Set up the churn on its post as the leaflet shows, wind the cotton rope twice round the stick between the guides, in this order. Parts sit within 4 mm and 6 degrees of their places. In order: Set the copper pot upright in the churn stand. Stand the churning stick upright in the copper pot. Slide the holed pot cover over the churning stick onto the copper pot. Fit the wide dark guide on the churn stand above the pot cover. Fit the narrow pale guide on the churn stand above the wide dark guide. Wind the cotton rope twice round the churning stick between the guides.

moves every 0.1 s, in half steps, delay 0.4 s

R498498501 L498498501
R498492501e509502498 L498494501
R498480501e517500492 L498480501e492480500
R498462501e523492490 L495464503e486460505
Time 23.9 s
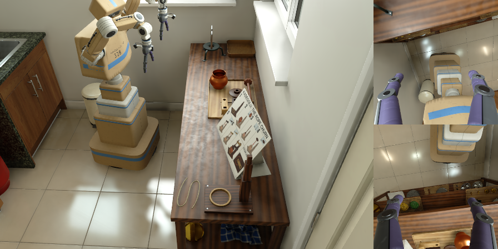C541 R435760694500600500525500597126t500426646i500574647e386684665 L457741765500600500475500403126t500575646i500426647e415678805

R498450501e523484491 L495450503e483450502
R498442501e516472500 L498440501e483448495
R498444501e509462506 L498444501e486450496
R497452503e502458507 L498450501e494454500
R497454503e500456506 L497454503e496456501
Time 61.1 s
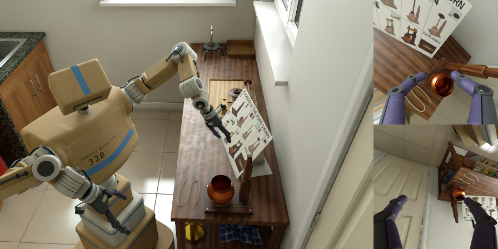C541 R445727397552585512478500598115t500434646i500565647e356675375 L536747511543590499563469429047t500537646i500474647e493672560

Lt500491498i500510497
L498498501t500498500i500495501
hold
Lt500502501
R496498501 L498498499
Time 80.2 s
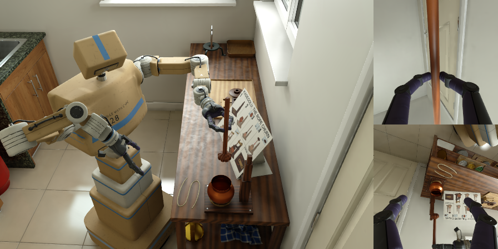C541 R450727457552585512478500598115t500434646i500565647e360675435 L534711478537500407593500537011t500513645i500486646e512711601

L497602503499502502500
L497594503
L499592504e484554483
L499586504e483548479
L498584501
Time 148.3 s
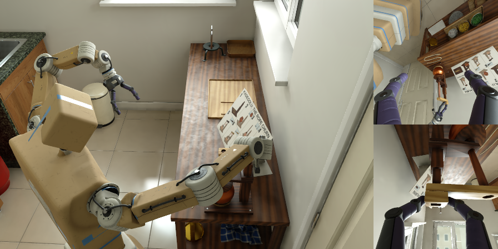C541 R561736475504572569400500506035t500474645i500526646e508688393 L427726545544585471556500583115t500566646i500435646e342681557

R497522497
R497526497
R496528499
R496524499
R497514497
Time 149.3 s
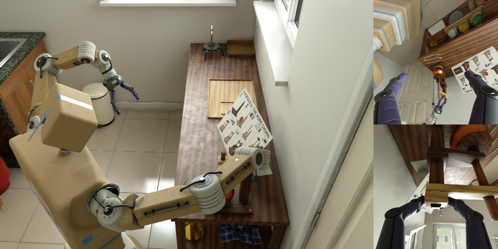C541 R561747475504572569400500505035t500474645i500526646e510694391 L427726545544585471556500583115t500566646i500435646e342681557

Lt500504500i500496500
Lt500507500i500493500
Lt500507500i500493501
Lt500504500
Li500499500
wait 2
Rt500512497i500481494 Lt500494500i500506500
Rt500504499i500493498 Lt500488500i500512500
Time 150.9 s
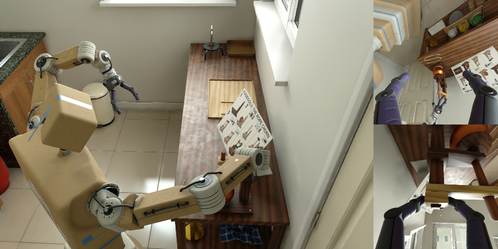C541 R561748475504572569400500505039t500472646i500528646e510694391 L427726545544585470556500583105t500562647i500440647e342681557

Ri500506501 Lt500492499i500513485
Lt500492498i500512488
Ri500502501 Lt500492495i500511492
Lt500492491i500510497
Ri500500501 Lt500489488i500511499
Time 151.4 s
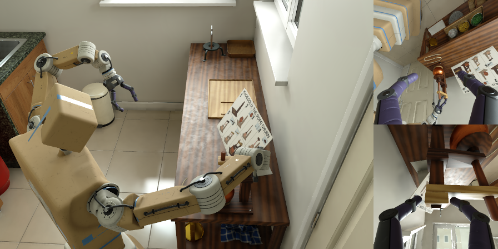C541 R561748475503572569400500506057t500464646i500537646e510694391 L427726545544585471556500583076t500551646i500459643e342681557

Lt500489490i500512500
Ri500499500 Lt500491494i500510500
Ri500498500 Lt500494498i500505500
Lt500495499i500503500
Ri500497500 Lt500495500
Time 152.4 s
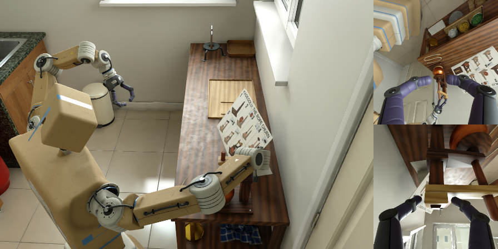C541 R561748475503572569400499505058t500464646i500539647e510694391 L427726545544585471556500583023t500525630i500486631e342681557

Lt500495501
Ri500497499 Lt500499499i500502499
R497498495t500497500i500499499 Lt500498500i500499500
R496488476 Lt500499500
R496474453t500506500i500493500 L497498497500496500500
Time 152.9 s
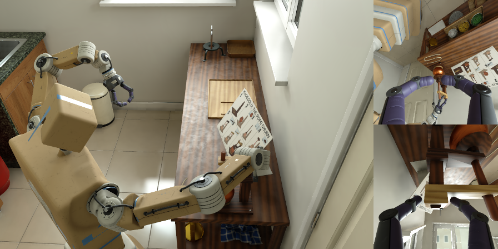C541 R561748475503572569400499505056t500464646i500537647e510694391 L427726545544585471556500583012t500517630i500488630e342681557

R493460440504498501500t500512500i500488500 L493500494497478505500
R489452446508494502500t500512500i500488500 L492502492491456510500
R480438474519484505500t500511500i500489500 L492504490488444513500e493494496
R467428502531476506500t500511500i500490500 L492506490488442513500e494486492
R447440528535474507500t500504499i500494499 L492504492490442514500
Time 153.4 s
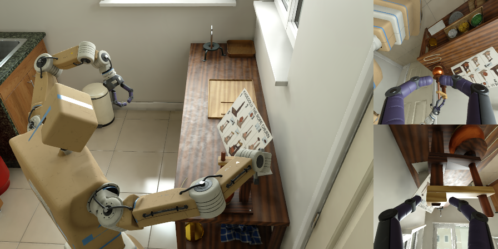C541 R561745469504572569400500506050t500466646i500532646e510693387 L427726545545585471554500584011t500514630i500487630e342681557

R429462542531476508500t500503500i500497500 L490504491490442514500
R420476552527478507500t500503499i500495498 L490504491488442513500e508478486
R421484550525482507500t500510497i500487495 L492504492488442513500e510472484
R448490532515490504500t500501500i500498500 L492504490490444514500e515468481
R479494511508496502500t500504499i500493498 L492504490490444514500e520468480
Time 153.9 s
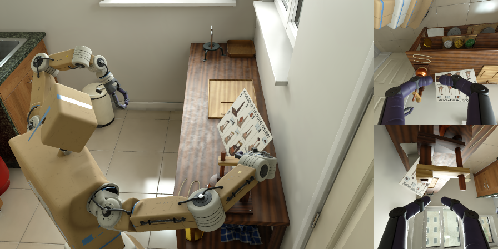C541 R552731468489556582401496489020t500481645i500517646e509693377 L425728543545588486508512599011t500514630i500487630e340679556

Rt500499501i500502502 L492504490488442513500e524470479
Rt500498502i500506503 L492504492489444512500e523468475
Ri500507503 L493502494494464509500
hold
Rt500499500
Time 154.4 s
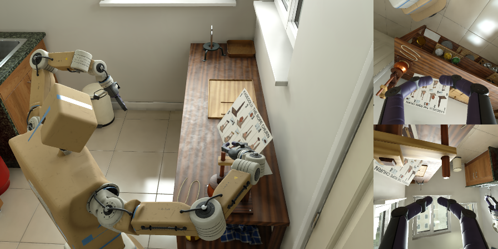C541 R540728477478543588403495478006t500487644i500509644e510699373 L424730541538592498457520588011t500514630i500487630e342673551

hold
hold
hold
R496498501 L496498501
L495498503
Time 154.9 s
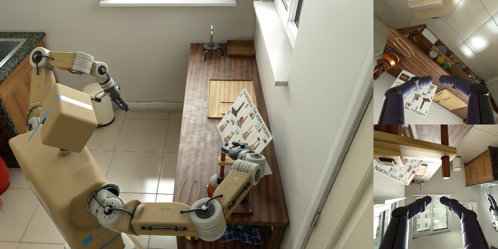C541 R540728476478543588403494478015t500484646i500516647e510700373 L423730540534594502439520576011t500514630i500487630e345668548

hold
R498496501
hold
hold
B500500497
B502502490
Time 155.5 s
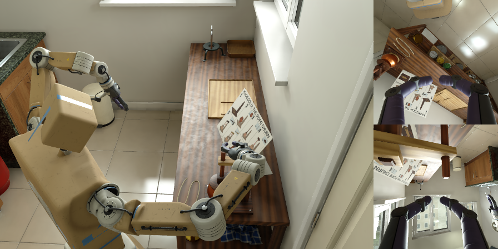C541 R540728477478543588403495478016t500483646i500516647e510700373 L423730541534594502439520576011t500514630i500487630e345668548

B505504479
L498500501 B508506467
B510507456
B512509445
B514510437
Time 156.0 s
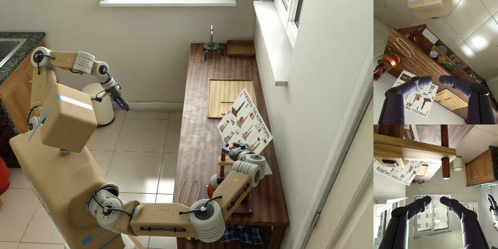C541 R541728474480543588402495480016t500483646i500516647e510700373 L425730540534594501440520578011t500514630i500487630e346668549

B516512429
B517513424
B518513420
B519513416
B519513417
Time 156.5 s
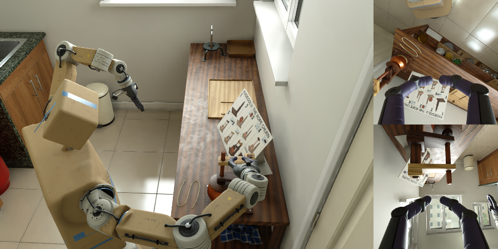C541 R547728453496543590400495499016t500483646i500516647e499700360 L445731539533594495455520587011t500514630i500487630e367668561

B519513417
B518513420
B517512425
B514511434
B513510441
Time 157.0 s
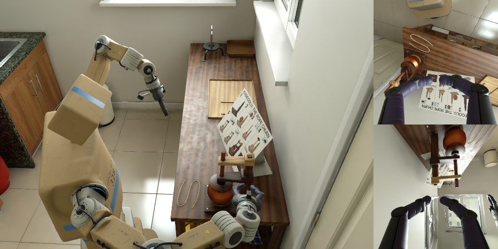C541 R549728419522543588404494527016t500483646i500516647e476700343 L475731530531594486482520596011t500514630i500487630e406668573

B511508453
B509507462
B505504474
B503502485
hold
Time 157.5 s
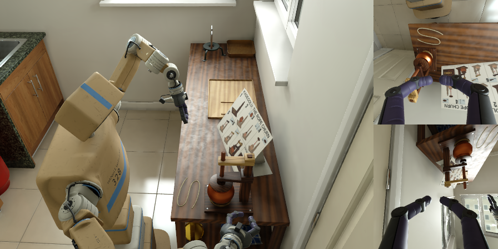C541 R542728390542543580413495549016t500483646i500516647e453700334 L497731516526594479506520598011t500514630i500487630e442668574

hold
hold
R491518543505494497500 L489518501500478506500
R485538583510488492500 L482536499501456513500
R484548601513486491500 L478544498502446515500
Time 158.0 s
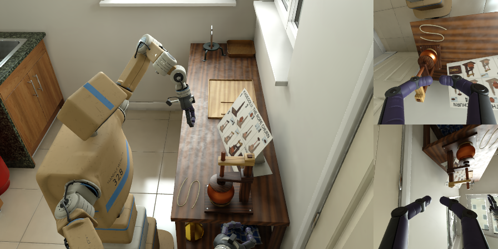C541 R539728383548543577416495555016t500483646i500516647e444700332 L503730511525594477512520597011t500514630i500487630e454668572

R484548603513486489500 L476546498502442517500e521494468
R482546603513486489500 L478544498502444517500e515488467
R479548604513486489500 L477546500502444517500e519496468
R481546605513486489500 L477548500502444517500e528508472
R484548603513486491500 L477554500502446517500
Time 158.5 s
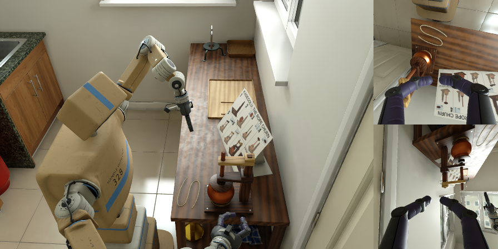C541 R537735399543536583412495548016t500483646i500516647e446706332 L500738511522596485481519596011t500514630i500487630e457669570

R484548603513486491500 L482570499502448515500
R483546597513486491500 L484588500500452515500
R487528565508490492500 L487600501501460513500
R492508525 L489602501500470508500
L494600500501476504500
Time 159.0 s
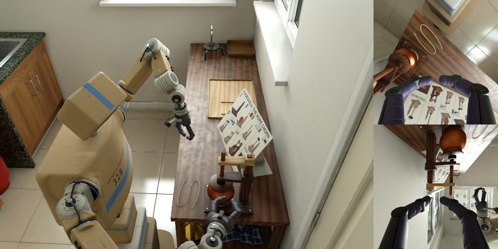C541 R533748425534523591407498536016t500483646i500516647e454717337 L494751511512599496436511576011t500514630i500487630e463669563

R496498499 L494604498499480504500
L498604499499484504500
L498604501499486504500
L498602501499486504500
L498596501499486502500e523566483
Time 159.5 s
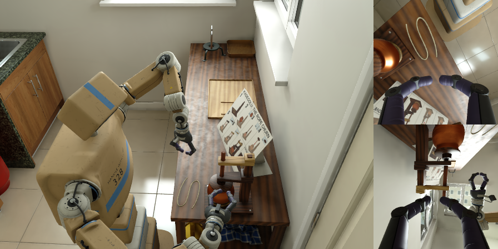C541 R531753435530517594405500530016t500483646i500516647e459724342 L492778510504600500415503553011t500514630i500487630e475683558

L499562502
hold
hold
L498496501500500500500
hold
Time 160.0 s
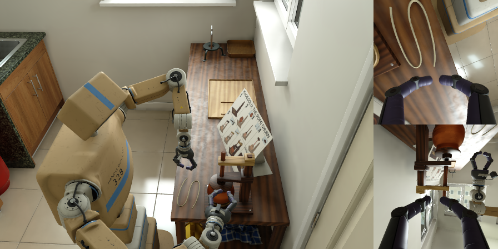C541 R531753435530518594405500530016t500483646i500516647e459724342 L492804511500600500409499542011t500514630i500487630e483701554

L498498499
hold
hold
hold
L500496500
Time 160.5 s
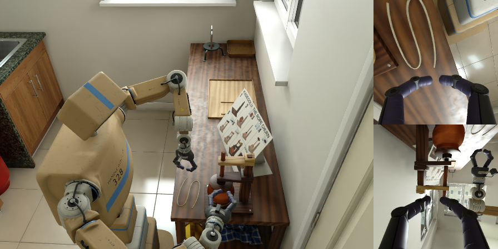C541 R531753435530517594405500530016t500483646i500516647e459724342 L492805511500600500409500541011t500514630i500487630e484703554

R498496499
hold
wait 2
L489534480e511546488
L480568464
R498498501 L478578465
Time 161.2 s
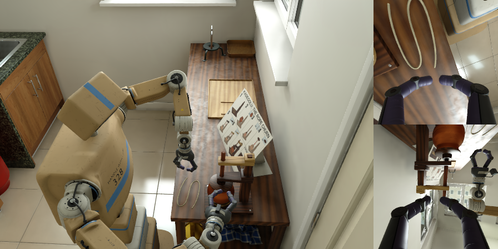C541 R531753435530517594405500530016t500483646i500516647e459724342 L492805510500600500409500541011t500514630i500487630e484703553

L487564478
L490550489e501556490
L495532497e498544501
L498514501
hold
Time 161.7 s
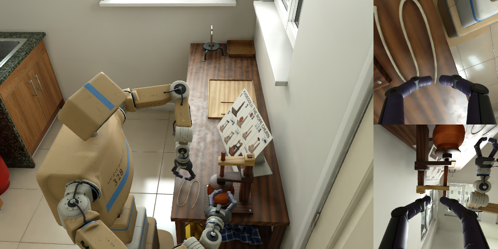C541 R531753435530517594405500530016t500483646i500516647e459724342 L490817504499600501409499541011t500514630i500487630e487714548

hold
Lt500495500i500504500
hold
Li500505500
Lt500497500i500504500
Lt500497500i500504500
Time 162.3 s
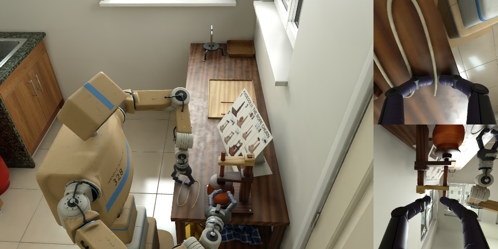C541 R531753435530517594405500530016t500483646i500516647e459724342 L489823503500600500409500541010t500514630i500487630e487722547

Lt500496500i500505500
Lt500496500
Lt500500499i500501499
Lt500497498i500505497
Lt500496497i500507496
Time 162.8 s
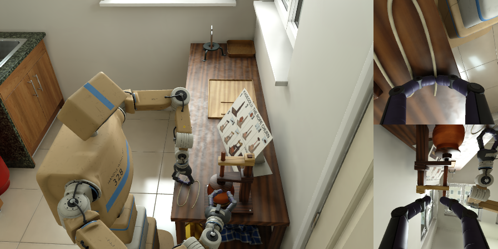C541 R531753435530517594405500530016t500483646i500516647e459724342 L489823503500600500409500541000t500508630i500492631e487722547

L498500501
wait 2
L498488501t500494496i500509495
L498472501499506498500
L498452501499524496500
L498442501498544491500
L498436501499554489500
L497436503499556489500
